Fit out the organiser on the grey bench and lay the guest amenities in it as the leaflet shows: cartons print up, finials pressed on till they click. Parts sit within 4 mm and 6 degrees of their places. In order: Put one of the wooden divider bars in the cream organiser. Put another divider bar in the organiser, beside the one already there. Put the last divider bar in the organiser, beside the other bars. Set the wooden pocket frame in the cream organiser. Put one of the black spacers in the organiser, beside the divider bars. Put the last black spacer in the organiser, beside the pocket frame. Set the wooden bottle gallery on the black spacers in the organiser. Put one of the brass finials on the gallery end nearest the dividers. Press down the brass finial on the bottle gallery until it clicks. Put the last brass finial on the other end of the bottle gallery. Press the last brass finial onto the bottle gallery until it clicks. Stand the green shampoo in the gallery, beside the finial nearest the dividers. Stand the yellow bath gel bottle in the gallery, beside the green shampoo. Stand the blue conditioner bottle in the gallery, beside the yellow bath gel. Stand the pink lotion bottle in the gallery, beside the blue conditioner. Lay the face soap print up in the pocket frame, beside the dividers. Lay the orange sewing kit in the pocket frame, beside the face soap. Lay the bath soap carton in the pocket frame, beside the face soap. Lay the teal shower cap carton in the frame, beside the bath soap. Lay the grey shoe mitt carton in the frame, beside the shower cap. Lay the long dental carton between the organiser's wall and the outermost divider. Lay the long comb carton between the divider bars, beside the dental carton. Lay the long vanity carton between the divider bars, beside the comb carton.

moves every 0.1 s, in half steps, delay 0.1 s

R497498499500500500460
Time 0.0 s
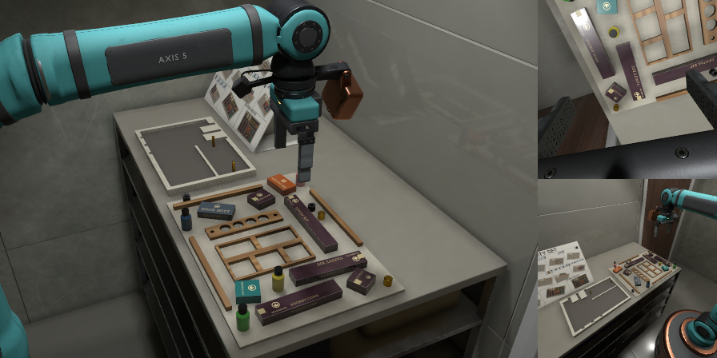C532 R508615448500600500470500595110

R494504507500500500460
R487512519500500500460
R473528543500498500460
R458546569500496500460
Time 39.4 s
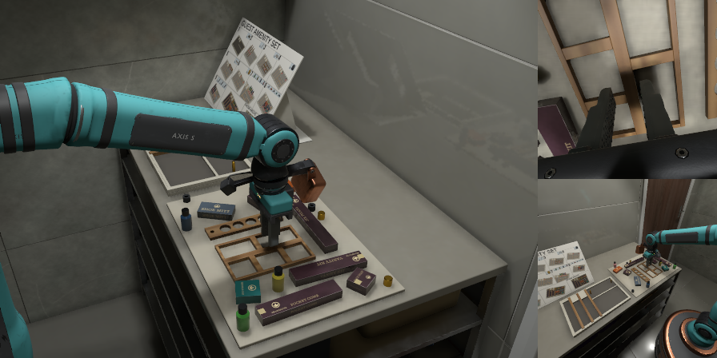C532 R499673467500600500459500591026

hold
hold
R498498501
hold
hold
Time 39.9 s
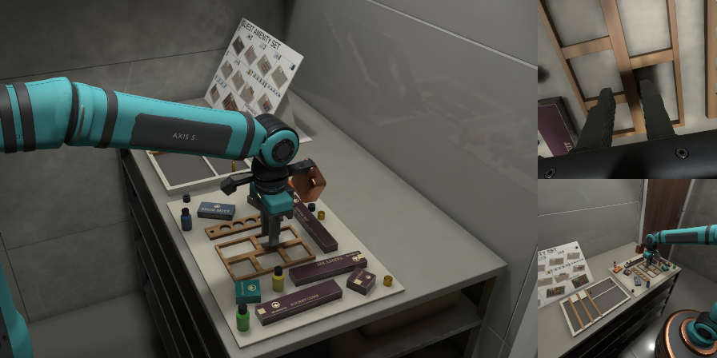C532 R499673468500600500459500591026

hold
R498514501
R498528501
R497538499
R499534498
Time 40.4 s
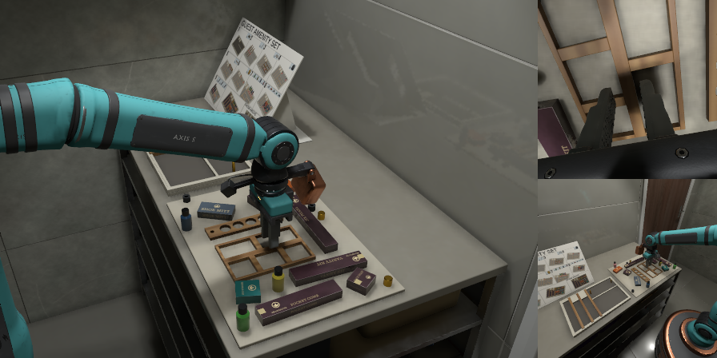C532 R499676468500600500459500591026

R499524498
hold
R499504498
R499500498500500500474
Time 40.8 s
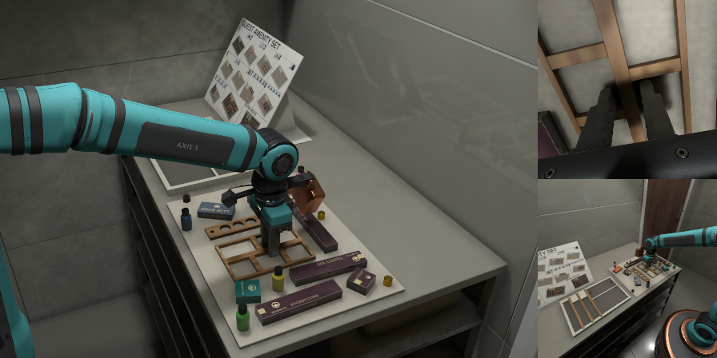C532 R499681468500600500459500591026

hold
R498498501
hold
R498494501
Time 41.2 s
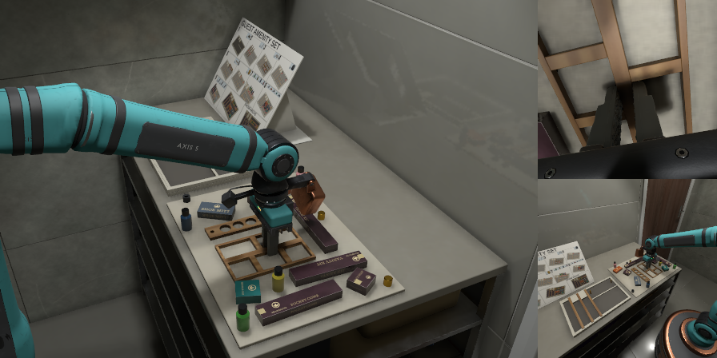C532 R499681468500600500459500591013

R497480499
R496462502502502499500
R486442517502510499500
R472432536500520500500
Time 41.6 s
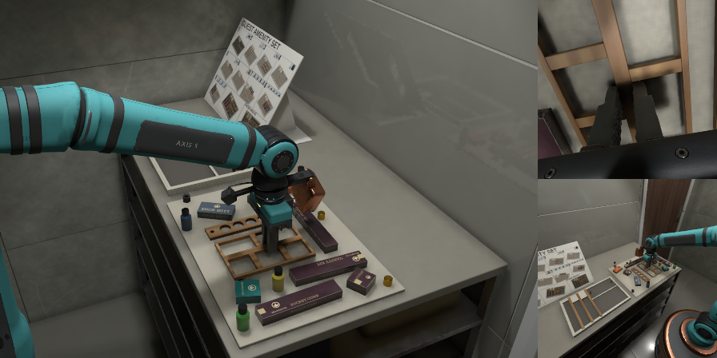C532 R499679468500600500459500591013

R458436562500534500500
R442450582500544500500
R431466601500554500500
R424480610501560502500
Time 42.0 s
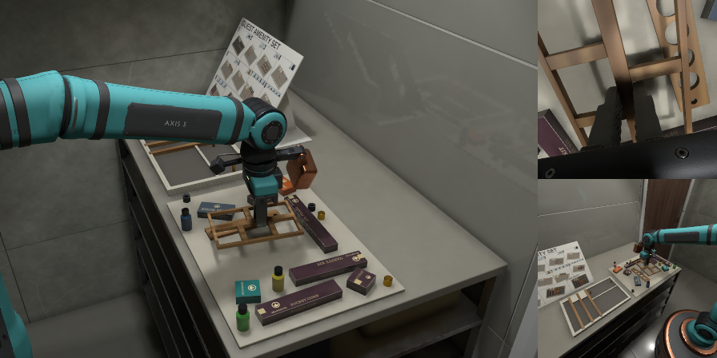C532 R494669476500600500474500596013

R419488619501566502500
R414494623501568502500
R411498625501568502500
R412498627503568501500
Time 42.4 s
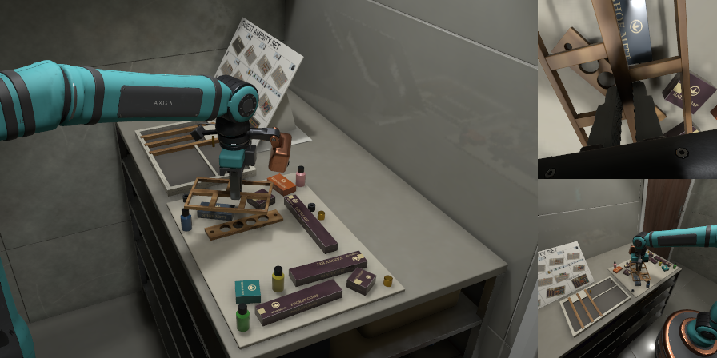C532 R478665499500600500517500598013

R412498627503570501500
R412500627501570502500
R412504627501570502500
R413510626501568502500
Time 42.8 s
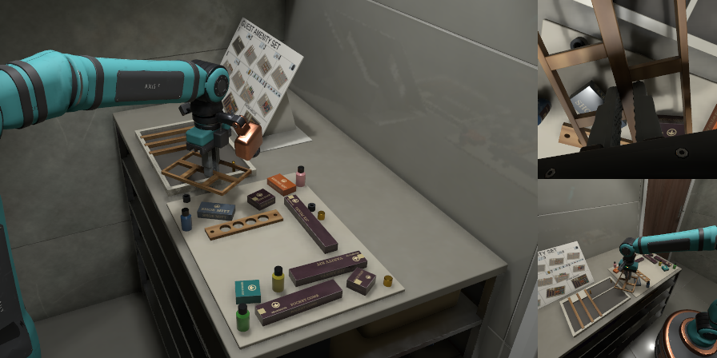C532 R463665522501600500558500582013

R417522620503566501500
R427534607503560501500
R447542574501542502500
R470540542501524502500
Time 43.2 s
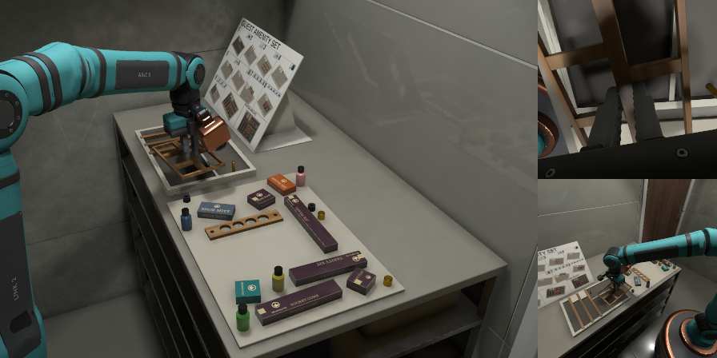C532 R448669544501600500586500551013

R488526516
R495512504
hold
hold
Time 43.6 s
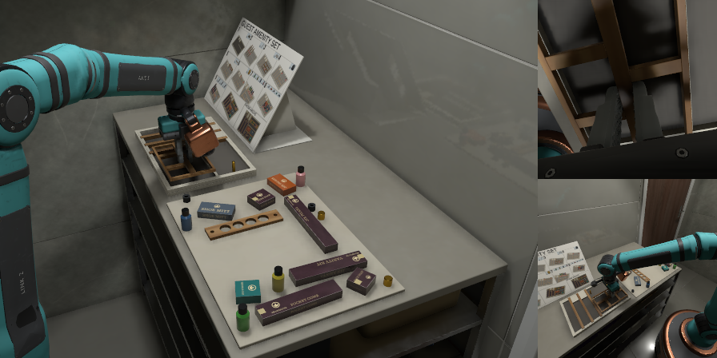C532 R444675550500600500591500542013

hold
hold
hold
R498496496
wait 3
R499502498
R501506497502500499500
R501510497
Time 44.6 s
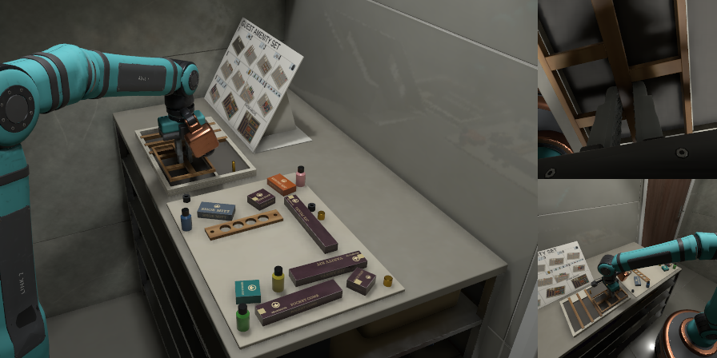C532 R444675550500600500591500542013

R499508498
R498508496
R498508496
R499512498
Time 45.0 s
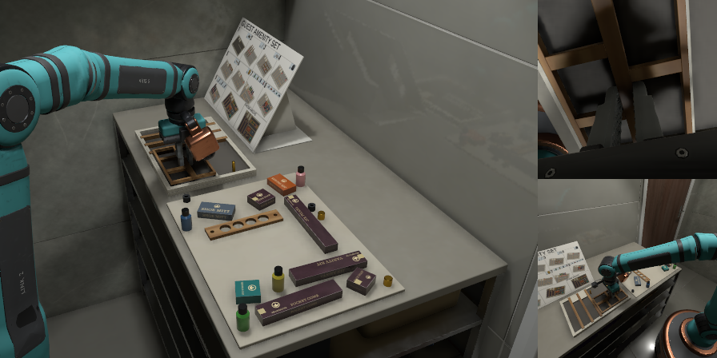C532 R444677550500600501591500542013

R499514498
R499512498
R499508498
hold
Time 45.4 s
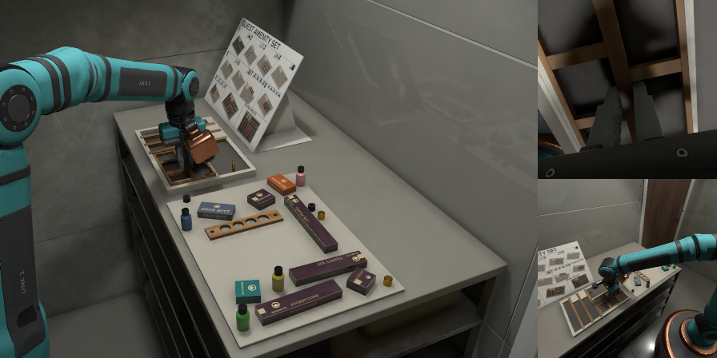C532 R444679550500600500591500542013

hold
R499500498
R499490498
R499480498503500501500
R497472499
R497474499505500502500
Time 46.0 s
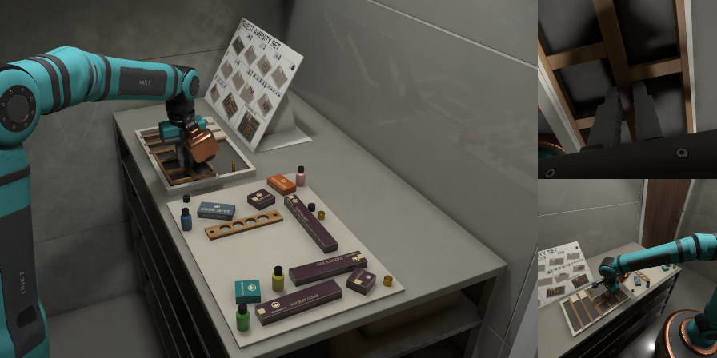C532 R444677550500600501591500542013

R497484499508500503500
R499492498
hold
hold
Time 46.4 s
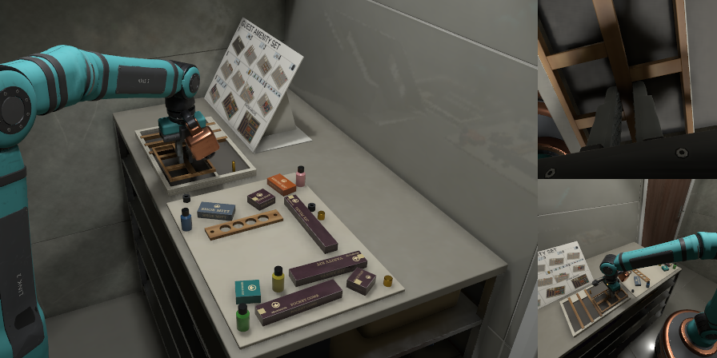C532 R444675550498600505591500542013

R499502498
R501506497503500501500
R501508497
R499508498
R499508498
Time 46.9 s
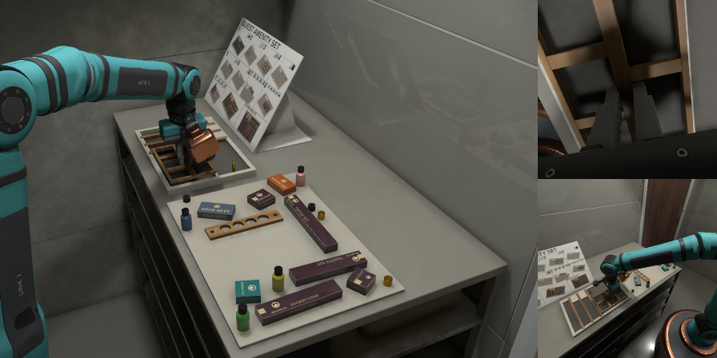C532 R444676550498600506591500542013

R499510498
R498512496
R498514496
R498510496
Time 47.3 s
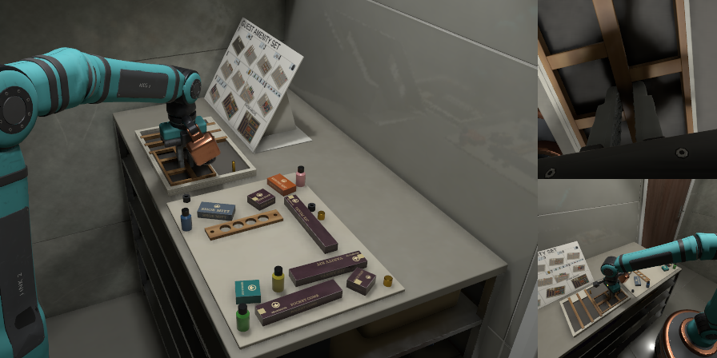C532 R444679550498600506591500542013

R499506498
hold
hold
R499498498500500500510
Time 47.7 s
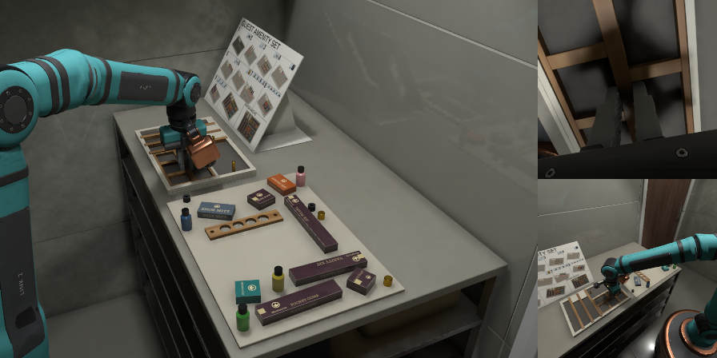C532 R444680550498600506591500542013

R499498498500500500505
R499496498
R498482496
R500466489
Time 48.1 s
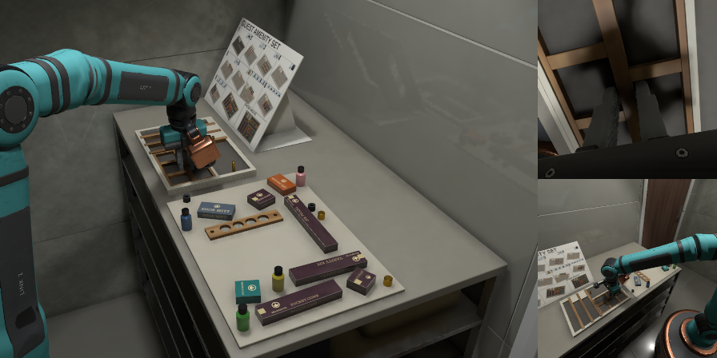C532 R444680550498600505591500542018

R504450463499498498500
R508446433497498499500
R513456400497496497500
R514474382495496498512
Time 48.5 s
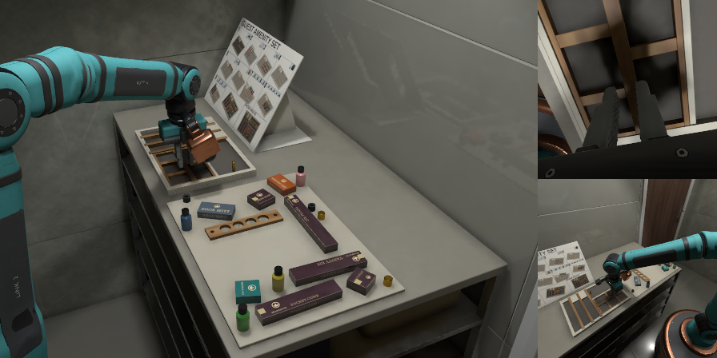C532 R445673545498600505591500543018

R515492375495494498500
R515502380495496498500
R511510406495496498500
R507514438
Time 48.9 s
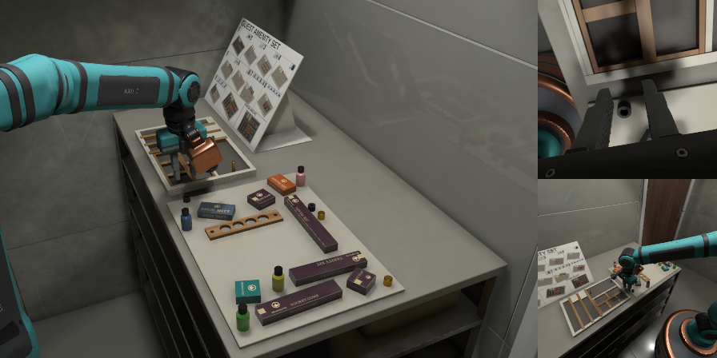C532 R448671523499600502589500545030

R503512468
R501506487497500499500
hold
R499498498
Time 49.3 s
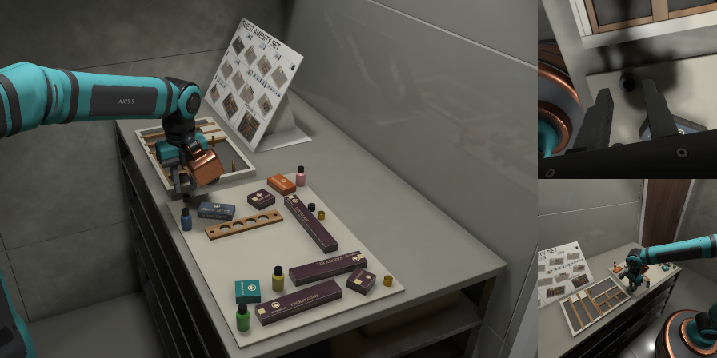C532 R449673515500600501589500546030

hold
R499500498
R499512498
R499526498
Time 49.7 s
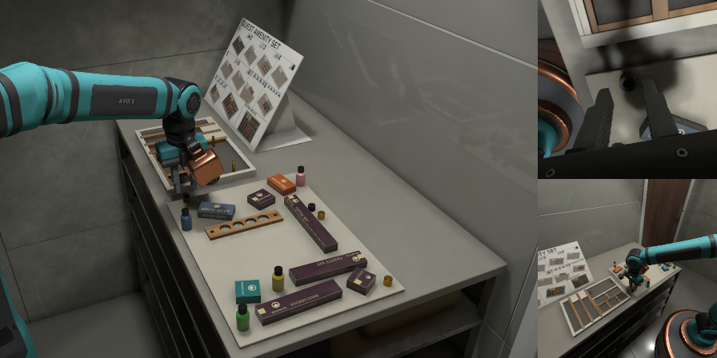C532 R449673515500600500589500546030

R499534498
R499534498
R499524498
R498512496
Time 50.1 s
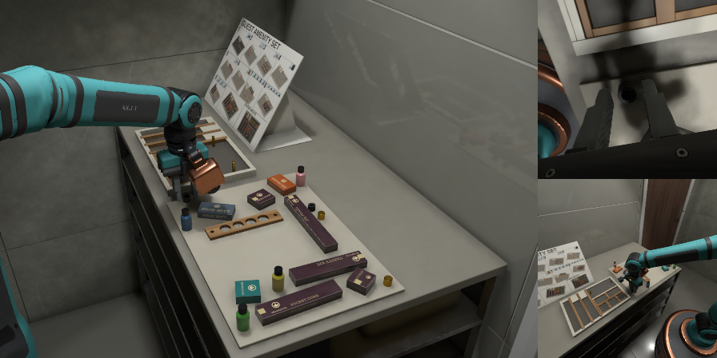C532 R449680515500600500589500546030

R499502498
R499498498502500499470
hold
hold
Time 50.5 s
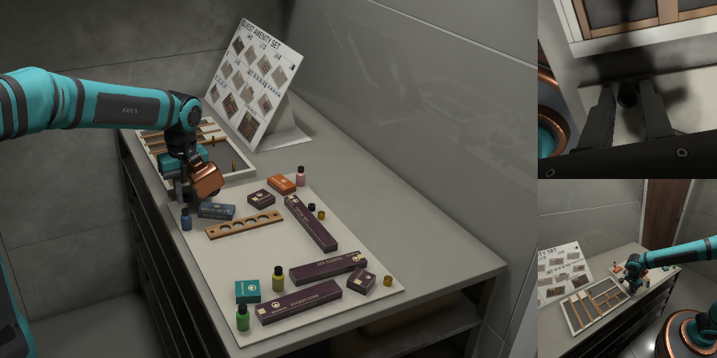C532 R449681515500600500589500546017

hold
R499496498
R499484498
R500468500
R500446511
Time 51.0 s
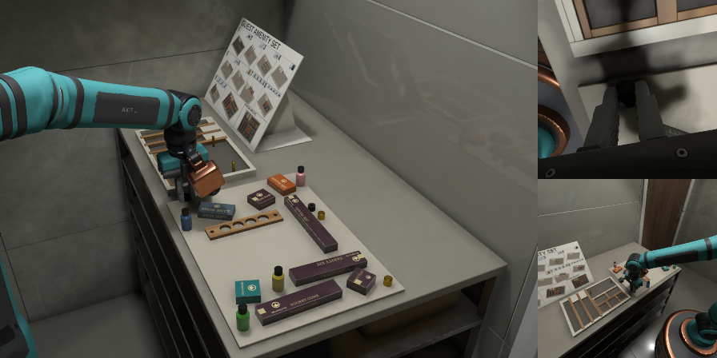C532 R449681515500600500589500546017

R502434525
R507434550
R510444572
R513458595500502500500
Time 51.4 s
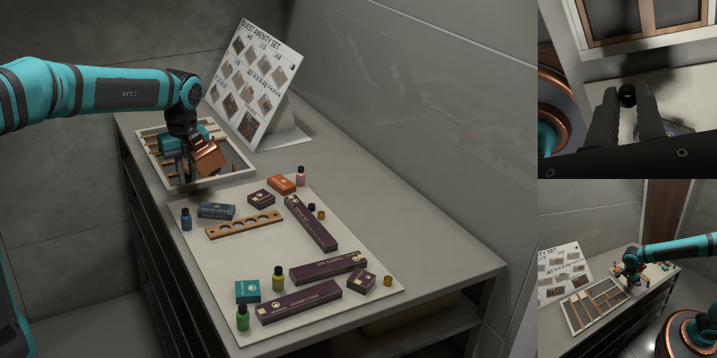C532 R450669521500600500589499546017

R516472606
R518482615500502500500
R517488617500502500500
R517494617
